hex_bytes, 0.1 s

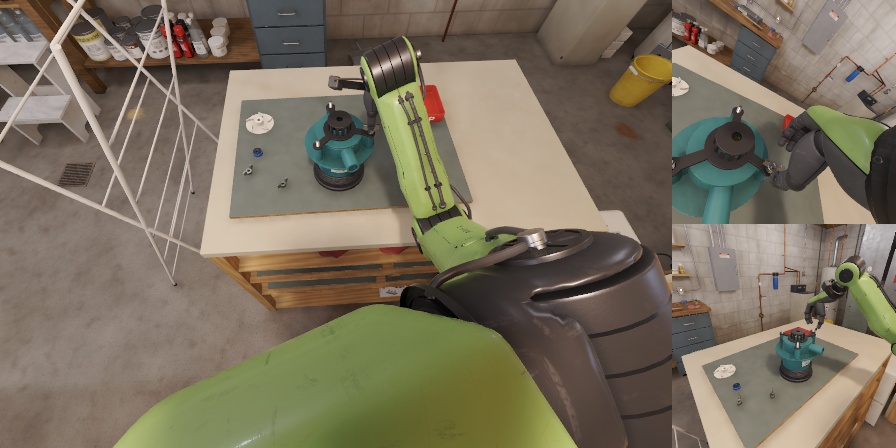R 83 464 509, 1 100 3, 17 -4 99, 40, tips 15 19 124, 24 74 126, 6 74 125, -10 40 66. Base. Head -24 63. Camera 695, 0 89 45, 100 0 0

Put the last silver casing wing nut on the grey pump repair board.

7F87FF842803808800A308028258008007B68017FF7C3801800800800800800800800800
